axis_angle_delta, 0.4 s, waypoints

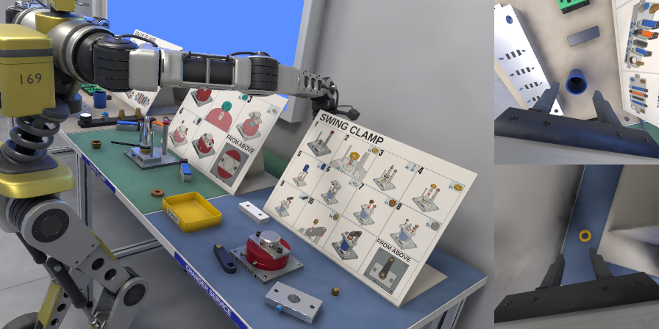R 615 -426 104, 12 -32 -94, -94 -35 0, 46. L 450 559 104, 0 0 -100, 78 -62 0, 64. Base. Camera -436 -1015 567, 70 60 -40, 69 -72 12

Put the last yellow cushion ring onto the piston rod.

right position: -1.1 -4.6 -7.0; rotation: -0.95 -0.31 -0.09 14.3
left position: 0.0 0.0 0.0
base: 0.0 0.0 0.0
